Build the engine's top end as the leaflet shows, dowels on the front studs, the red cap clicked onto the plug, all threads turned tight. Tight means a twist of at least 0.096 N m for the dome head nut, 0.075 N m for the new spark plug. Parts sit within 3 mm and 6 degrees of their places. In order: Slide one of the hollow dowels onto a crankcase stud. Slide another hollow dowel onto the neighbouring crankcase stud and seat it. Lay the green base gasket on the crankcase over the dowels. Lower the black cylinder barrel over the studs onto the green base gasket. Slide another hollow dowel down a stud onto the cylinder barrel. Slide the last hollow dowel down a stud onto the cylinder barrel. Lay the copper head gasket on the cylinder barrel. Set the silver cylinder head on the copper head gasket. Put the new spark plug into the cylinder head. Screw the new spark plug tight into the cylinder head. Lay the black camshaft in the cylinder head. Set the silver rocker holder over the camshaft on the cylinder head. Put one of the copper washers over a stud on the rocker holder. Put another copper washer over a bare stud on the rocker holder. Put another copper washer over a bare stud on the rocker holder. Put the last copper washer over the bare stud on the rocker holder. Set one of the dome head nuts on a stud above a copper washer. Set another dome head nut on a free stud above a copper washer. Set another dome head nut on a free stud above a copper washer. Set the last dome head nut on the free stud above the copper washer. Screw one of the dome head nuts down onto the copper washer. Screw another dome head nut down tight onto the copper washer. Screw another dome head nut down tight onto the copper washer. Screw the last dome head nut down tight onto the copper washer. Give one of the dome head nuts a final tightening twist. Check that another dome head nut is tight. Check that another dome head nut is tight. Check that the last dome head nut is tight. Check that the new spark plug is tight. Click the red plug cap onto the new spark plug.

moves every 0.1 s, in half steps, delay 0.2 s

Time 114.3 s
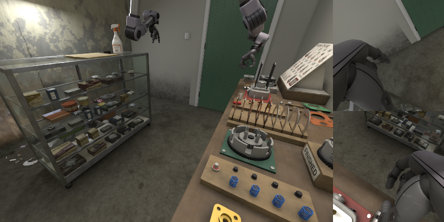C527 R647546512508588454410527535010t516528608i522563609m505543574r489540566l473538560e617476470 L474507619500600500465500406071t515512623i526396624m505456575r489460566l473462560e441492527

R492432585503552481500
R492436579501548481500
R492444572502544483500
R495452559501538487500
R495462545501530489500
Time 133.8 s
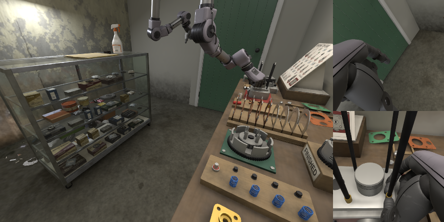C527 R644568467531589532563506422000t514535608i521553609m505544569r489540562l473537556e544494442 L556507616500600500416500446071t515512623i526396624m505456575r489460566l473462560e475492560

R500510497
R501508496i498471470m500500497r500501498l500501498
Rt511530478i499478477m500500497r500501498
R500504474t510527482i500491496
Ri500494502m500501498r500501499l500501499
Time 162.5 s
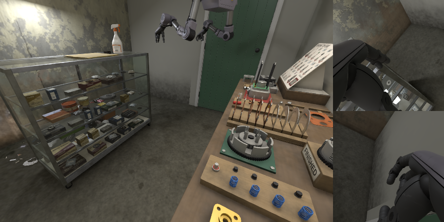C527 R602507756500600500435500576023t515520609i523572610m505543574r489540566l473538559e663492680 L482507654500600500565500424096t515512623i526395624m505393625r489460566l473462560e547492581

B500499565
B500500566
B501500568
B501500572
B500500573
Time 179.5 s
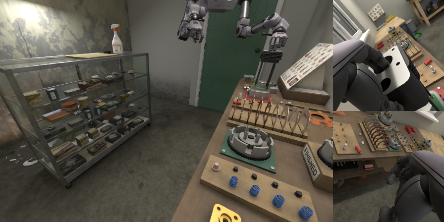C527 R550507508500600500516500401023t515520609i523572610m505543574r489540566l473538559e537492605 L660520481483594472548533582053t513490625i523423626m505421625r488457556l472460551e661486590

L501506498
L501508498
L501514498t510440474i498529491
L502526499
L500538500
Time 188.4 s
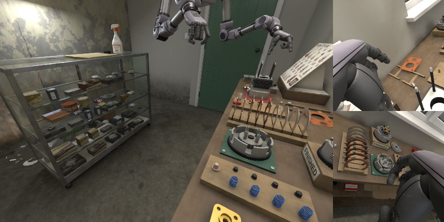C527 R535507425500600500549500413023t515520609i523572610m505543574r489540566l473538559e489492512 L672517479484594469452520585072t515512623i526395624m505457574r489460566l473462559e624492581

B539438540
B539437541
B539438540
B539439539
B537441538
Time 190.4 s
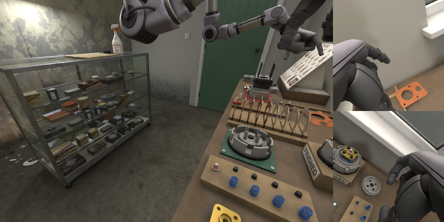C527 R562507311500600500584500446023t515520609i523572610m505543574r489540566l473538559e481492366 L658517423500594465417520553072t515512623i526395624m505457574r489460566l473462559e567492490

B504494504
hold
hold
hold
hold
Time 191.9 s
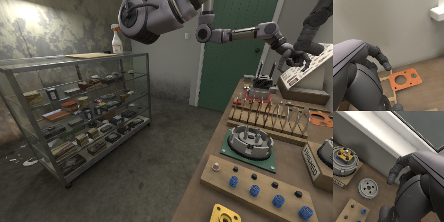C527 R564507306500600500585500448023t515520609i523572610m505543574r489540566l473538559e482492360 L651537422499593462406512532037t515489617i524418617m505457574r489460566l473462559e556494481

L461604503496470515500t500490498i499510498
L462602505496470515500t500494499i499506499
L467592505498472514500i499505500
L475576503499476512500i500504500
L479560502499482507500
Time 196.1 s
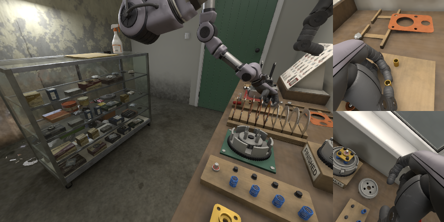C527 R564507306500600500585500448023t515520609i523572610m505543574r489540566l473538559e482492360 L639583421495590458401491491000t515465608i522446609m505456570r489460561l473462556e554494465

L499486498
hold
L500498500
hold
hold
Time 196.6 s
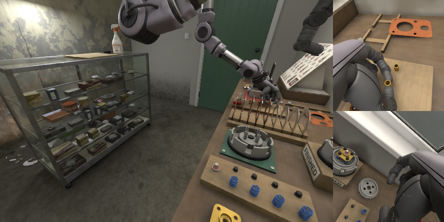C527 R565507306500600500585500448023t515520609i523572610m505543574r489540566l473538559e482492360 L639579421495590457401491491000t515465608i522446610m505456568r489459561l473461555e552494466

hold
L500490500
L500480500
L500478500
L500480500
L502486499
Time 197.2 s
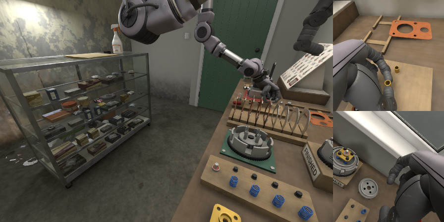C527 R565507306500600500585500448023t515520609i523572610m505543574r489540566l473538559e482492360 L639577421496590457401491491000t515465608i522446610m505456568r489459561l473461555e551494467

hold
hold
hold
B500497501
B499489503
B498482505
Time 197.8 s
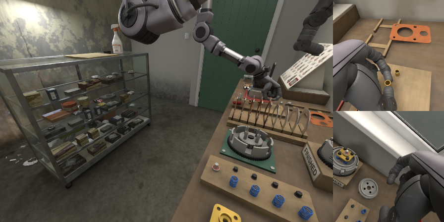C527 R565507306500600500585500448023t515520609i523572610m505543574r489540566l473538559e482492359 L639574421496590457401491491000t515465608i522446610m505456568r489459561l473461555e549494467

B498485504
hold
hold
hold
hold
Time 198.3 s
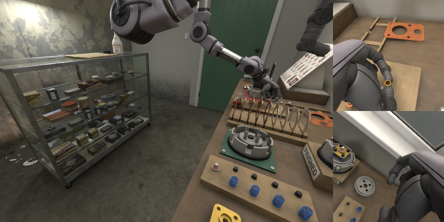C527 R562507302500600500586500449023t515520609i523572610m505543574r489540566l473538559e479492355 L636574417496590457401491490000t515465608i522446610m505456568r489459561l473461555e545494463

hold
hold
L500492504
L502482510500498500500
L506466522500494500500
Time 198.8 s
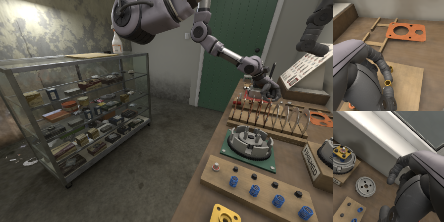C527 R562507302500600500586500449023t515520609i523572610m505543574r489540566l473538559e480492355 L636574418496590457401491490000t515465608i522446610m505456568r489459561l473461555e545494463

L508450532500492500500
L511432541502492499500
L513416551502490499500
L513406556500488500500
L515404559500486500500
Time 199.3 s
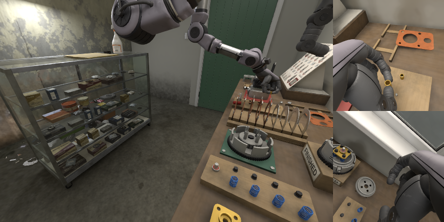C527 R562507302500600500586500449023t515520609i523572610m505543574r489540566l473538559e479492355 L638561426499591458402491484000t515465608i522446610m505456568r489459561l473461555e540494472

L514404558502486499500t501497499m500500499r500500499
L515404559501486497500i500504498l500500499
L516412567500486500500t501496499m500500498r500499498
L519422577500484500500m500499498l500499498
L522444589502480499500m500499498r500499498
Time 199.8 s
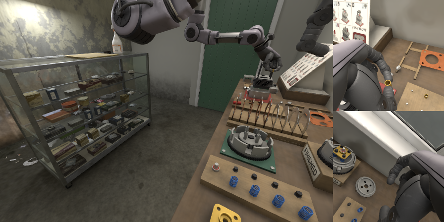C527 R562507302500600500586500449023t515520609i523572610m505543574r489540566l473538559e479492355 L642537440505591458404492472000t515465608i522446609m505456568r488459560l473461555e540492485

L523470600502478499500
L524494603501476497500m500500499
L525510599501478497500t501498499i500503499m500501500
L521516583502482499500m500501501r500501501l500500501
L517512565502484499500m500500502r500501502l500501501
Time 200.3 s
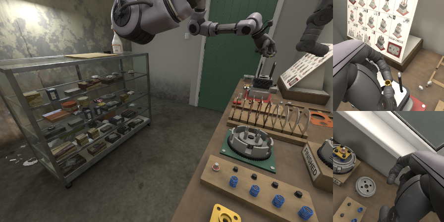C527 R562507303500600500586500449023t515520609i523572610m505543574r489540566l473538559e479492355 L648525468514591461412494452000t515465608i522446610m505456565r488458558l472461553e550477520

L510508544501488497500m500500502
L506506526502494499500
L503504512
hold
hold
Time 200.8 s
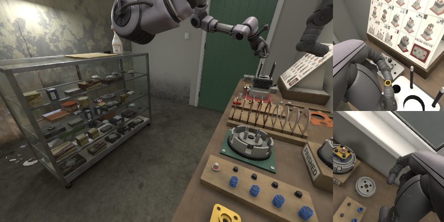C527 R562507302500600500586500449023t515520609i523572610m505543574r489540566l473538559e479492355 L652528481519591464418495444000t515465608i521446610m505456567r488459560l473461554e553470528

L497506499499500498500
L497514499
L497516499
L500514500
L500514500
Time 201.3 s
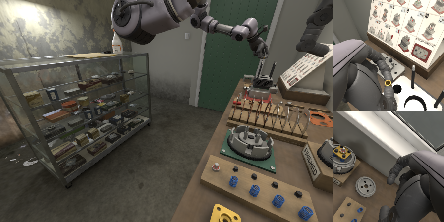C527 R562507302500600500586500449023t515520609i523572610m505543574r489540566l473538559e480492355 L652530481520591463418495444000t515465608i521446610m505456568r488459560l473461554e552471526

L500512500
L500512500
L500514500
L500522500
L500532500
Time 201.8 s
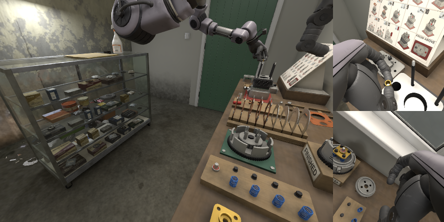C527 R562507302500600500586500449023t515520609i523572610m505543574r489540566l473538559e480492355 L652533481520591463418495444000t515465608i521446610m505456568r488459560l473461554e551473524

L500546500
L500558500
L500562500
L500556500
L500544500
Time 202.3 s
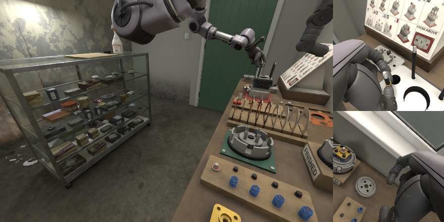C527 R562507302500600500586500449023t515520609i523572610m505543574r489540566l473538559e480492355 L652544481519591463418495444000t515466608i521446610m505456568r488459560l473461554e549479517

L500530500
L500520500
L498514501
hold
hold
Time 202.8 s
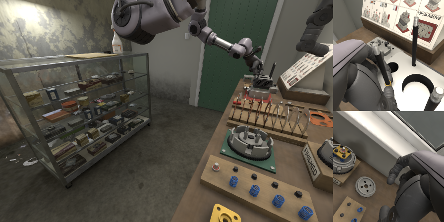C527 R562507302500600500586500449023t515520609i523572610m505543574r489540566l473538559e480492355 L652554481520591463418495444000t515466608i521446610m505456568r488459560l473461554e548483510

Lt500498500i500502499l500500501
Lt500499500i500501500l500500501
Lt500501500i500499500l500500499
Ll500500499
Lt500501500i500499500
Lt500502500i500499500
Lt500504501i500497500
Lt500507501i501491500m500500502r500500502l500500502
L500502500i501491500m500500504r500501504l500501504
Lt500504501m500500505r500501505l500501504
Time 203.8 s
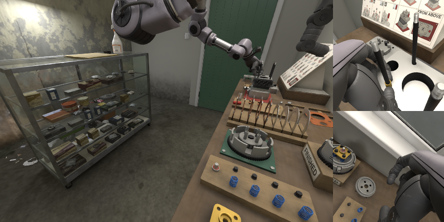C527 R562507302500600500586500449023t515520609i523572610m505543574r489540566l473538559e480492355 L652555481520591463418495444006t516470608i522441610m505456568r488459560l473462554e548483510

Lt499501501m500500504l500501503
Lt499499501r500500502l500500502
L499502503r500500501
L495496509m500500501r500500501l500500501
L490490516
L486476522
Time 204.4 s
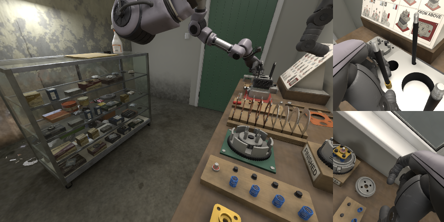C527 R562507302500600500586500449023t515520609i523572610m505543574r489540566l473538559e480492355 L652555482520591463418495444012t516472608i523435610m505456573r489460565l473462559e548483511

L484458523
L490434516
L497416504
L502396490498502501500
L501392478498508501500
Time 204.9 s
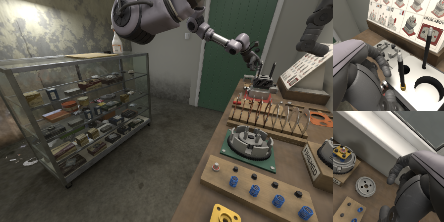C527 R562507302500600500586500449023t515520609i523572610m505543574r489540566l473538559e479492355 L648546486520591464418495443011t515472609i523435610m505456574r489460566l473463559e547476521

L500410443498520501500
L499438410499530503500
L500470387499536503500
L500492383501540502500
L500506378499540503500
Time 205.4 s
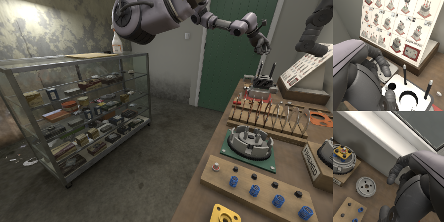C527 R562507302500600500586500449023t515520609i523572610m505543574r489540566l473538559e480492355 L648521471512591460410494458011t515472609i523435610m505456574r489460566l473463559e553471527

L500516378498540501500
L502542391500538500500
L500568407501532502500
L501590427498524501500
L499606445498518501500
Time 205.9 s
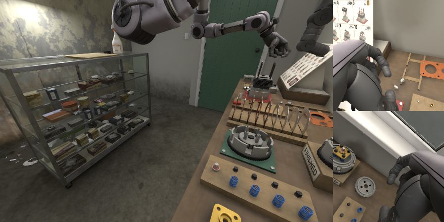C527 R562507302500600500586500449023t515520609i523572610m505543574r489540566l473538559e480492355 L648527440496591458401492492011t515472609i523435610m505456574r489460566l473463559e551491492

L498614459500516500500
L499618461500514500500
L500614462500512500500
L501610464502512499500
L502592471502510499500
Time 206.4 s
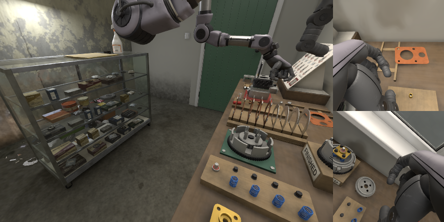C527 R562507302500600500586500449023t515520609i523572610m505543574r489540566l473538559e480492355 L647553427489590458401491508011t515472609i523435610m505456574r489460566l473463559e553493478

L501574478500508500500
L498550487
L499530494502502499500
L499514498
L500504500
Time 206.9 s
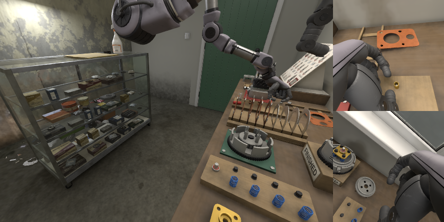C527 R562507302500600500586500449023t515520609i523572610m505543574r489540566l473538559e480492355 L647576419485590460402491517011t515472609i523435610m505456574r489460566l473463559e563493465

hold
hold
L503506496
L505512491
L508516485
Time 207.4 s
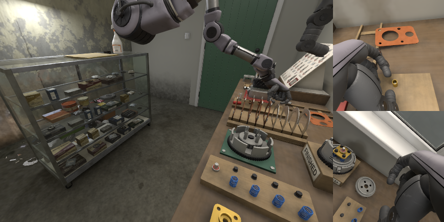C527 R562507302500600500586500449023t515520609i523572610m505543574r489540566l473538559e480492355 L647578418485591460402491517011t515472609i523435610m505456574r489460566l473463559e563493465

L510522484
L508520489
L505518496
L502516499
L502510499
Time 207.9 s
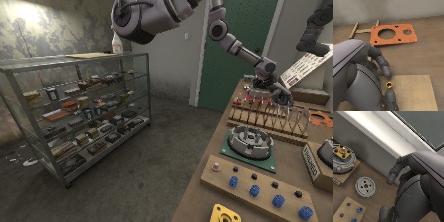C527 R562507302500600500586500449023t515520609i523572610m505543574r489540566l473538559e480492355 L649583415485591460402491517011t515472609i523435610m505456574r489460566l473463559e569491460

L500506500
hold
L498502501
hold
Lt500499500i500502500
Lt500496500i499505500
hold
Lt500496500i499505500
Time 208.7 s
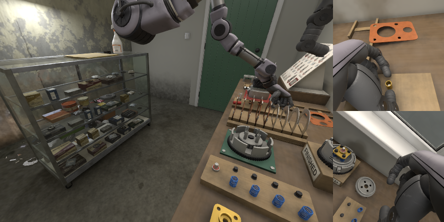C527 R562507302500600500586500449023t515520609i523572610m505543574r489540566l473538559e480492355 L649584415485591460402491517011t515472608i522436610m505456574r489460566l473463559e571491459

Li500505500
Lt500497500i500505500
Lt500497500i500505500
Lt500496500i500505500
Li500505500
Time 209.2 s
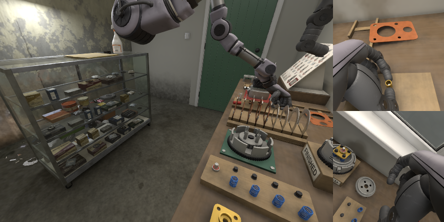C527 R562507302500600500586500449023t515520609i523572610m505543574r489540566l473538559e480492355 L649584415485591460402491517003t516468608i522445610m505456574r489460566l473463559e571491459

Lt499500500i500501499
Lt500497499i500502498m500500498r500500498l500500499
Lm500500497r500500497l500500498
Lt500496499i500503499m500500497l500500497
L500498500m500500497r500500497
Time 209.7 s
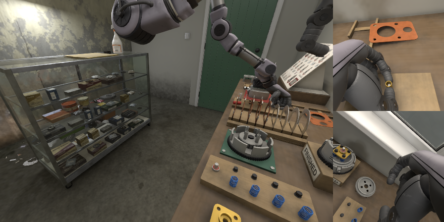C527 R562507302500600500586500449023t515520609i523572610m505543574r489540566l473538559e480492355 L649584415485591460402491517001t516468608i521447609m505456572r489460564l473463558e571491459

L500492500m500500497r500500497l500500498
L500486500m500500497r500499498l500499498
L498482501
L500482500i500503498
L500484500
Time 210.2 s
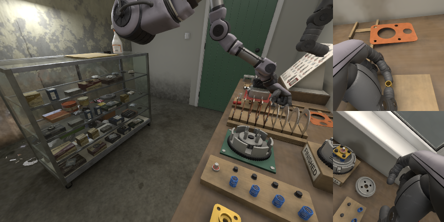C527 R562507302500600500586500449023t515520609i523572610m505543574r489540566l473538559e480492355 L649582415485591461402491517000t515467608i521447610m505456568r489459561l473462555e569491459

L500490500498500501500
hold
hold
hold
L497492504
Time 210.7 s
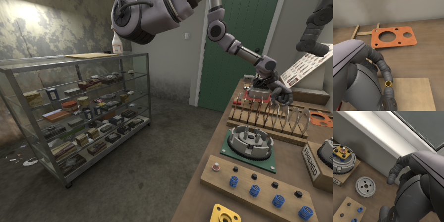C527 R562507302500600500586500449023t515520609i523572610m505543574r489540566l473538559e480492355 L649579415484590460402491517000t515467608i521447610m505456568r488459561l473462555e567492461

L494482510500498500500
L487470519500494500500
L482456528500490500500
L475438541500486500500
L469422548499482498500
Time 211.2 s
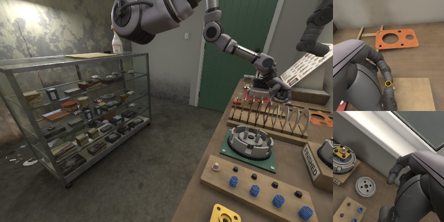C527 R562507302500600500586500449023t515520609i523572610m505543574r489540566l473538559e480492355 L647574418486590460401491514000t515467608i521447610m505456568r488459561l473462555e562493464

L465414552499480498500
L464410555500480500500i500504498r500500499
L464410555500482500500t502495499i500505498m500500499l500499499
L465408556500480500500m500499498r500499498
L468412559500478500500i500505497r500499498l500499498
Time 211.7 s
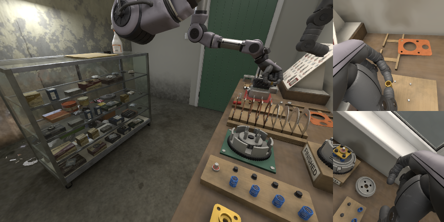C527 R562507302500600500586500449023t515520609i523572610m505543574r489540566l473538559e479492355 L638549433495591458400492495000t515467608i521447610m505456568r488459560l473461554e540493482

L477416564499476498500t501495498m500500498
L496432575499468498500r500500499
L512450583500462500500
L529470581500460500500
L539490572499464498500
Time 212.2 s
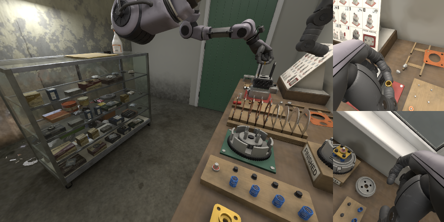C527 R562507302500600500586500449023t515520609i523572610m505543574r489540566l473538559e479492355 L634531450506590458404493472000t515466608i521447610m505456565r488458558l472460552e533488497

L536500558499470498500
L528500546502476499500t501496498
L519500531502484499500t501497499
L513502518500490500500i500503498m500500501r500500501l500500501
Lm500500502
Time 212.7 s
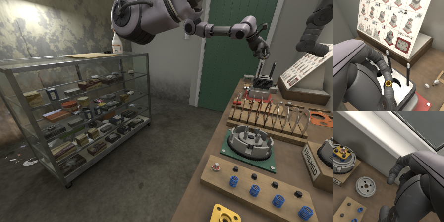C527 R562507302500600500586500449023t515520609i523572610m505543574r489540566l473538559e479492355 L643528467519590461416494445000t515467608i521448610m505456565r488458558l472460552e542481513

L501500502502498499500r500501502l500501502
Lm500500502
hold
hold
L499506498
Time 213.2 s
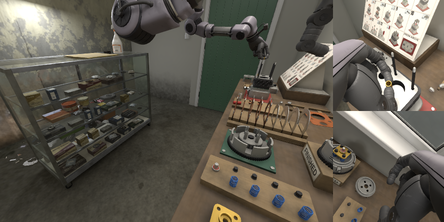C527 R562507302500600500586500449023t515520609i523572610m505543574r489540566l473538559e480492355 L644528468520590462418494443000t515467608i521447610m505456568r488459560l473461554e542481513

L499514498498500501500
L499516498
L500514500
L499512498
L500512500
L500512500
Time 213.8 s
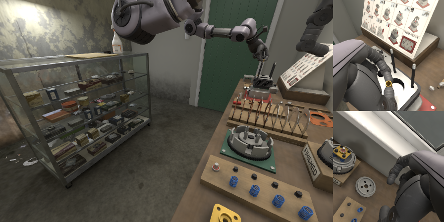C527 R562507302500600500586500449023t515520609i523572610m505543574r489540566l473538559e480492355 L644531468519590462418494443000t515467608i521447610m505456568r488459560l473461554e541482511

L500514500
L500522500
L500532500
L500546500
L500558500
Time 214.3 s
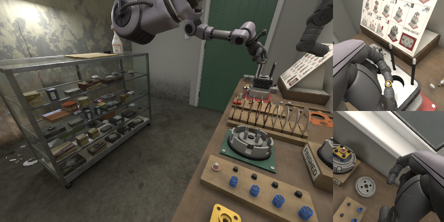C527 R562507302500600500586500449023t515520609i523572610m505543574r489540566l473538559e480492355 L644535468519590462418494443000t515467608i521447610m505456568r488459560l473461554e541483509

L500560500
L500558500
L500544500
L500530500
L500518500
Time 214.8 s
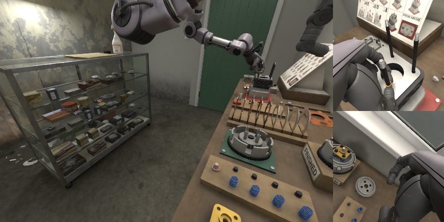C527 R562507302500600500586500449023t515520609i523572610m505543574r489540566l473538559e480492355 L644550468519590462418494444000t515467608i521447610m505456568r488459560l473461554e540487503

L500514500
L500508500
hold
Lt500497499i500503499
hold
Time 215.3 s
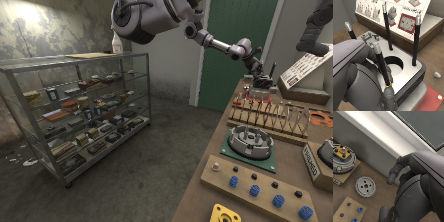C527 R562507302500600500586500449023t515520609i523572610m505543574r489540566l473538559e480492355 L644555468520590461418494444000t516467608i521448609m505456568r488459560l473461554e540488500

Lt500498499
Lt500499500i500501500
Lt500501500i500500499
Li500499499
Lt500501500i500498500
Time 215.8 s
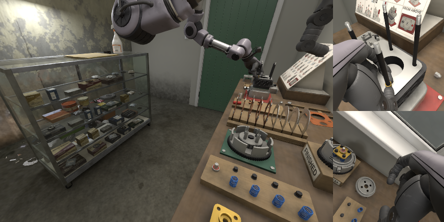C527 R562507302500600500586500449023t515520609i523572610m505543574r489540566l473538559e480492355 L644555468520590462418494444000t516467608i521448610m505456568r488459560l473461554e540488500

Lt500502500i500498500
Lt500503500i500496500m500500501r500500501l500500501
Lt500506501i501491500m500500503r500501503l500501502
Li501491500m500500505r500501504l500501503
Lr500501504l500501503
Lt499501501m500500503r500500503l500500503
